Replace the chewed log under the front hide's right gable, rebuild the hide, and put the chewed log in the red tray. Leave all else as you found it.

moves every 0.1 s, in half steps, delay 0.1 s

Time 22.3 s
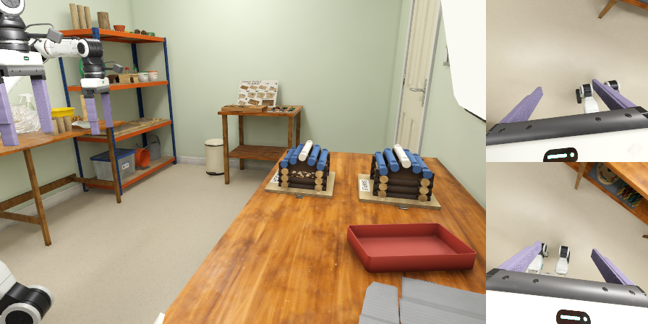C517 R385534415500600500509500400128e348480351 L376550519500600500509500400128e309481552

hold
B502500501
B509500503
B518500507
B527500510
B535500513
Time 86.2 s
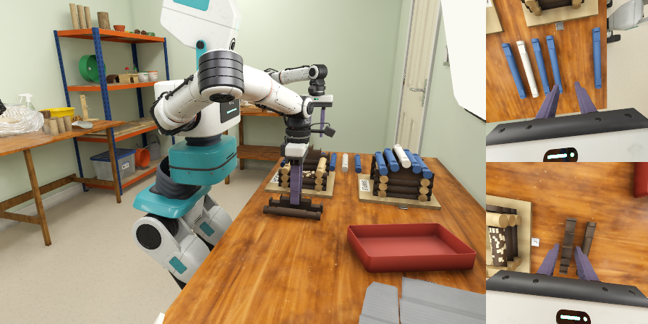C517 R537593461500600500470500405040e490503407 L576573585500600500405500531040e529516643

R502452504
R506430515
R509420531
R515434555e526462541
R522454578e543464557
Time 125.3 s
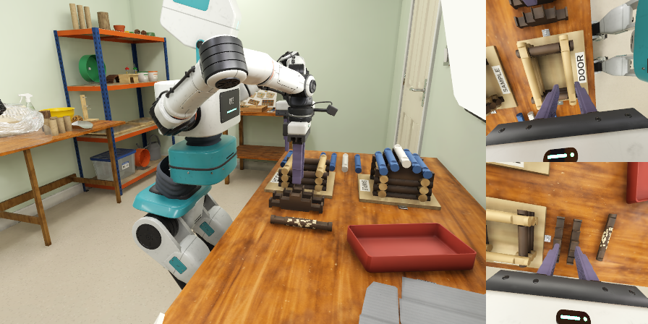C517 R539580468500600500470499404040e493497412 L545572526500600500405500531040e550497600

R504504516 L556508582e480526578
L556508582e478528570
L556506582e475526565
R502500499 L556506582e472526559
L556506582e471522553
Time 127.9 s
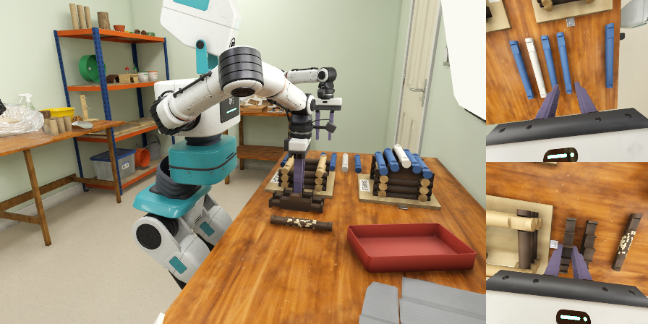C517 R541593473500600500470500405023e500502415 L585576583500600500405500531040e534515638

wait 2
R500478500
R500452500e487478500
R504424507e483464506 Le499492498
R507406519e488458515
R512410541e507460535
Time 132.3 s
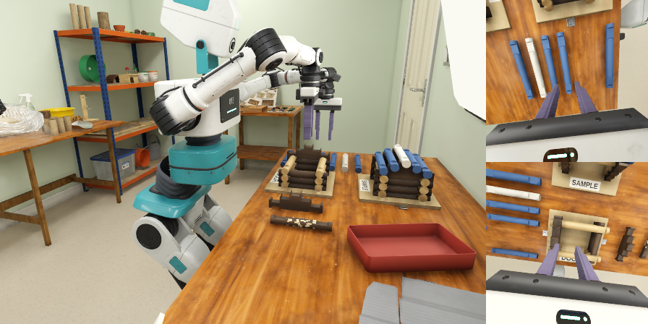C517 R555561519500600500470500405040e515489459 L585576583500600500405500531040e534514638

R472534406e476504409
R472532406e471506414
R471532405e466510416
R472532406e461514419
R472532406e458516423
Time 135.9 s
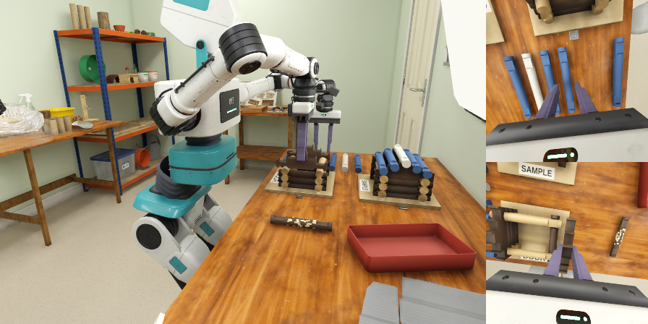C517 R545567487500600499470499405023e501490425 L581588572500600500405500531040e539515633

R515498551e522494543
R506526520
R501524502
hold
L500500500
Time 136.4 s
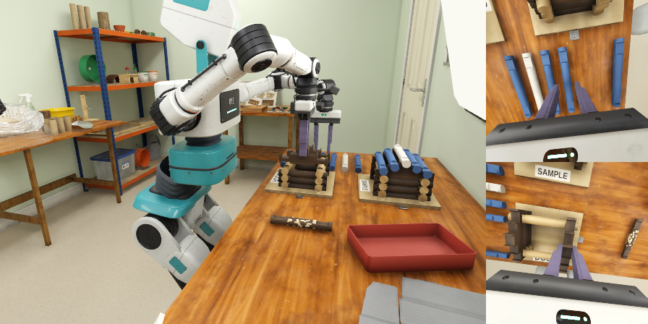C517 R548569496500600500470500405023e507490434 L581588572500600500405500530040e539516633

hold
R500502500 L500504500
R500510500 L500518500
R500518500 L498532501498502501500
R502518499 L498540501
R500518500 L500540500500500500479
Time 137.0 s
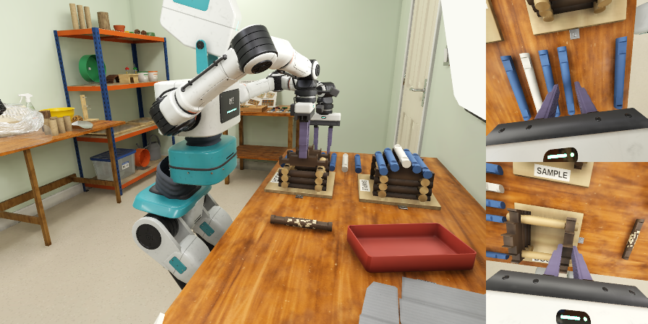C517 R548571496500600500470500405023e507491434 L581592572500600500405500531040e539517634

R499518498 L500530500
R499514498 L500520500
R500508500
hold
hold
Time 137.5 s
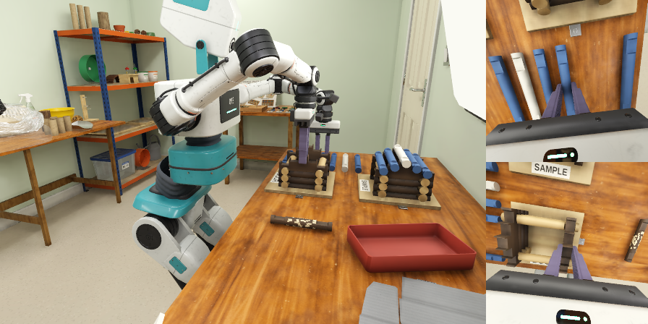C517 R548575496500600500470500405023e508492434 L581598572500600500405500531023e540519633

L500502500500500500494
hold
hold
R500502500500500500517
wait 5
R500486500 L501490502
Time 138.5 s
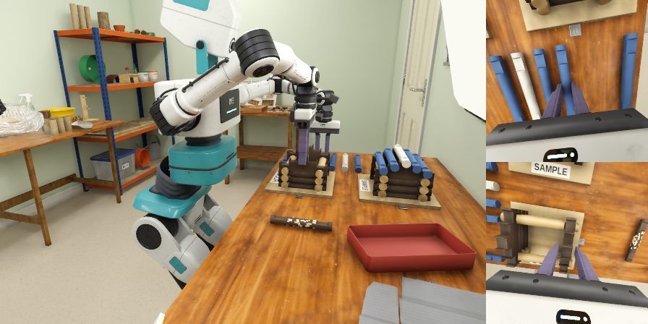C517 R548575496500600500470500405040e508492434 L581598572500600500405500531023e540519633

R500462500 L501470502e495484503
R500440491 L500440500e494476501
R496428475501500497500 L499416498e492472502
R490450451499500494500 L500404496e495468496
R486500424497498490500 L498400492e498468492
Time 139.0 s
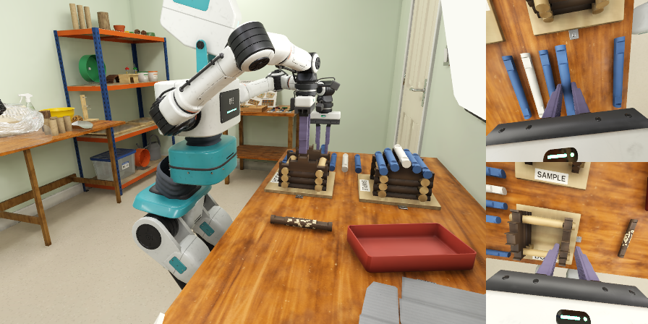C517 R547563493501600500470500405040e504488432 L581586572500600500405500531023e538515634

R485538409494500489500 L493408474e507464478
R484548404497500490500 L490424449e516460465
R483548405497500490500 L485446427e524462451
R483548405494500489500 L479472412e529470442
R484548407494500489500 L477490404e531476434
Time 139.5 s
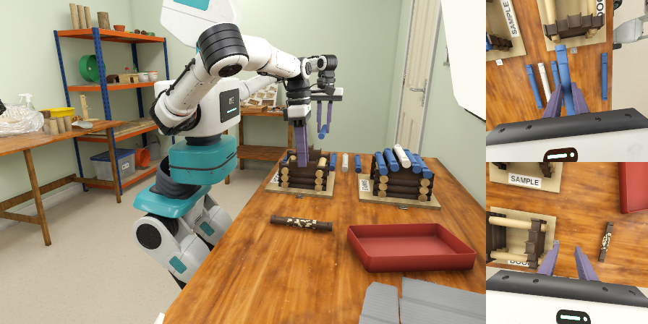C517 R543570469511599498470501405040e489492412 L579564561500600500405500531023e541505626

R484548407496500488500 L478498401e530478431
R483546405496500488500 L478500401e528480427
R484546407495500491500 L478500401e524484425
R486540420495502491500 L479500403e520486420
R489530440496502493500 L479500403e516488418
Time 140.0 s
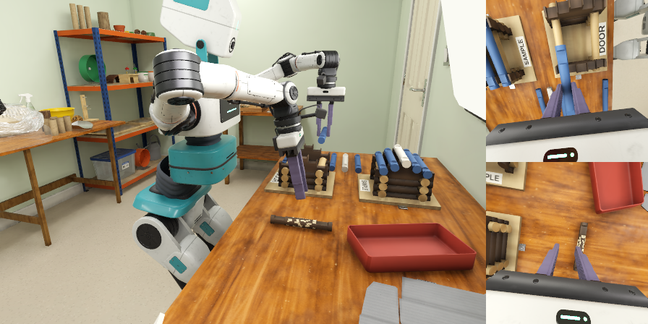C517 R538584443521598494471501404040e469505396 L572562534500600501405500531023e549499605

R493516465498500496500 L479508407e512494419
R498506488 L481526415e512504427
R499502498 L488538437e510512445
L494540467
R500500500 L497530490
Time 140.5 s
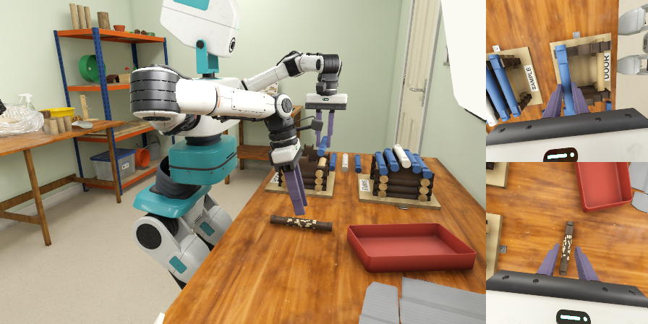C517 R536588434525597493470501405040e462510393 L567567510500600501405499531023e553498584

L499514498
hold
L501500502
hold
L501504502
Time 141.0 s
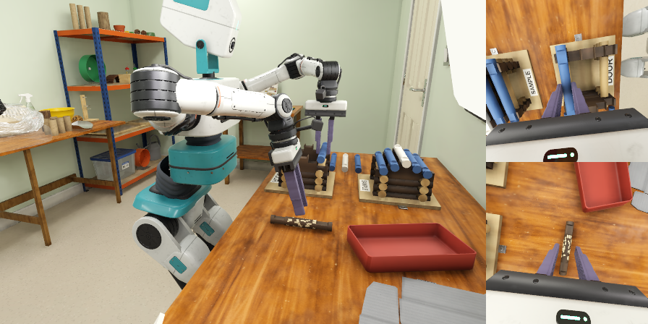C517 R536588434525597493470500405040e462510393 L567571509500600500405500531023e554500583

L500514500
L500520500
L500518500
L500516500
L500516500
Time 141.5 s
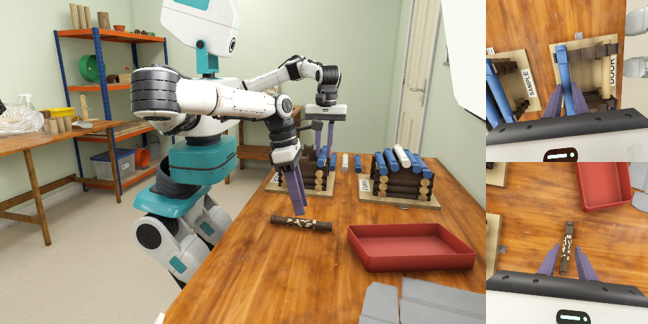C517 R536588434525597493470500405040e462510393 L567575509500600500405500531023e554502583

L500512500
L500506500
hold
hold
L500500500500500500517
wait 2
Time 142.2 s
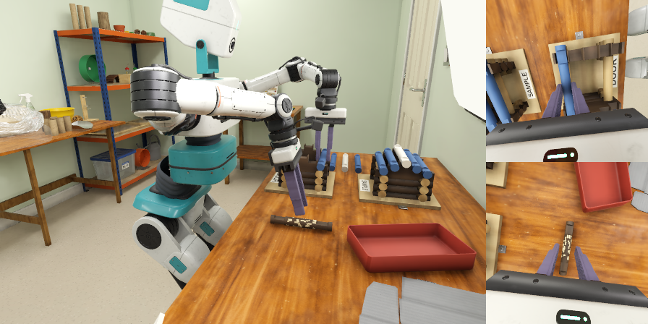C517 R536588434525597493470500405040e462510393 L567577509500600500405500531023e555503583

hold
hold
hold
L500488500
L501468502
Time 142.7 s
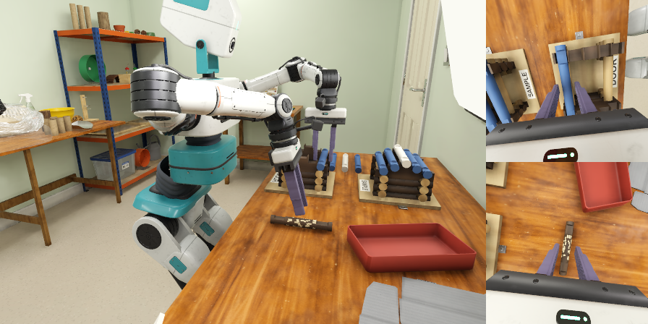C517 R536588434525597493470500405040e462510393 L567577509500600500405500531040e555503583

L497444511e488470511
L491428527e482462527
L485438553
L479470576500500500500
L474498590
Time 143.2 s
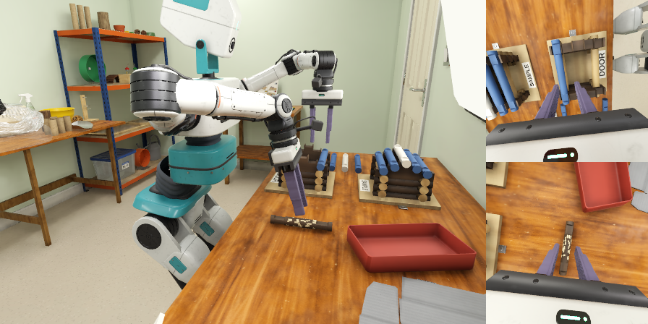C517 R536588434525597493470500405040e462510393 L564562518500600500405500531040e552496590

L473512595e477508595
L472518598e472512593
L471518596e469522593
L473518595e463526589
L473518597
